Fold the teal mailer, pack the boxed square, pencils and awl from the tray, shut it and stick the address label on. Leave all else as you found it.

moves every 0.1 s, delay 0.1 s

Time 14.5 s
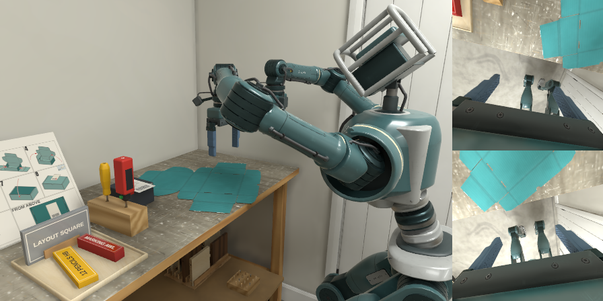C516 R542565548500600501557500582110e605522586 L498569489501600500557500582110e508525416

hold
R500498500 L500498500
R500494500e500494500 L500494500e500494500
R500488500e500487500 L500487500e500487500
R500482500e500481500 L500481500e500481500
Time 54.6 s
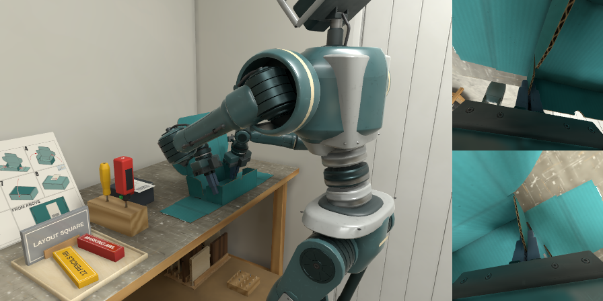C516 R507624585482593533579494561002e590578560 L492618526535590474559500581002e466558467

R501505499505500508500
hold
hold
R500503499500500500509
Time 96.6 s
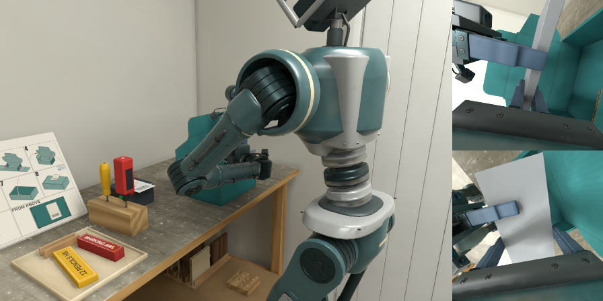C516 R508588559500600500443501582093e579542580 L496586549443500582500600500014e473575454

hold
hold
hold
hold
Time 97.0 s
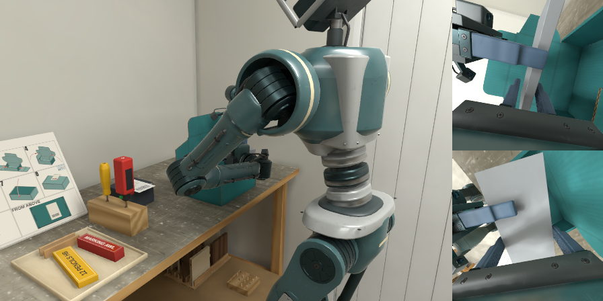C516 R508588559500600500443500582093e579542580 L496586549443500582500600500032e473575453

hold
L506500492
L516500477
R497503501500497501500 L516502463500497497529
R492511505500491501500 L502505457499494492500e500508478
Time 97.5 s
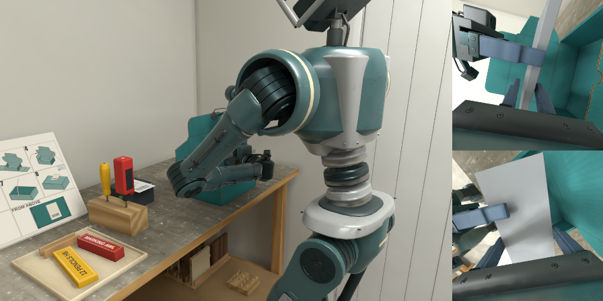C516 R508588559500600500443501582093e579542580 L499586545443500582500600500032e473576451

R489518509500486500500 L483508458499490487500e494504472
R488520510500484500500 L468510461499487483500e491501468
R488520510500485501500 L460511461498485481500e489499465
R489522509501486501500 L459510461498485481500e488496464
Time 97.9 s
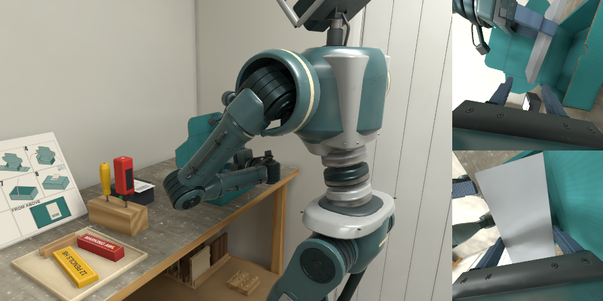C516 R504595562500600499429501571093e577544579 L495589527434512574517599499061e472579440

R491527507500488500500 L459510462498485481500e488493463
R494530504500493500500 L460511462498485481500e489489463
R498532502 L461511461498485481500e489486462
R500532500 L461511461498485481500e488482462
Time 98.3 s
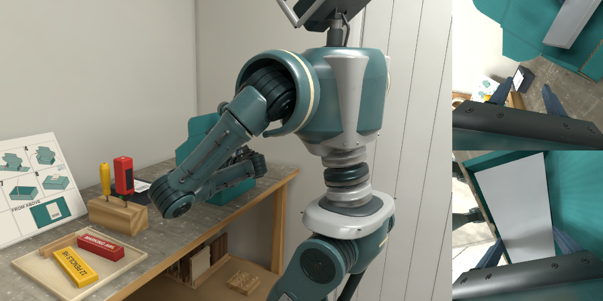C516 R500606565501600500418501558093e574547577 L478594511426534559544590503061e467575424

R500533500 L462511461497485481500e488479462
R500531500 L463510461498485482500e489475463
R500526500 L463510460498486482500
R500518499 L463510460498486482500
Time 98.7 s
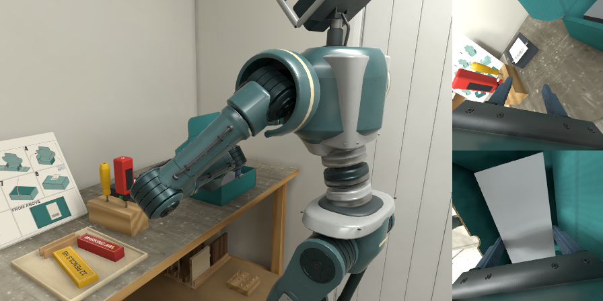C516 R500619565501600500418500558093e573553574 L462598494428556541565575512061e462567408

R500512500 L464510461498486482500
R500510500 L465511461498486482500
R500507500500500500512 L465511460497486481500
R499503500 L464511460497485481500
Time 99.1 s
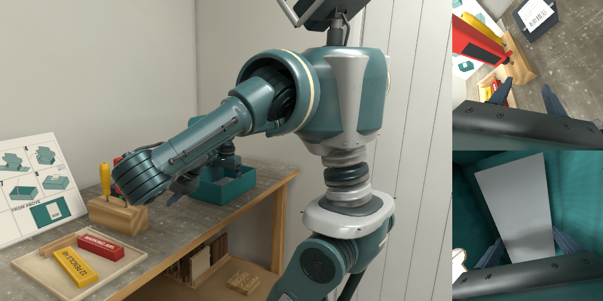C516 R500626565500600500418500558093e573555572 L447603477438574526579556525061e459552392

L463510460498485481500
L463510459498486481500
L464510459498486481500
L464510460498486481500
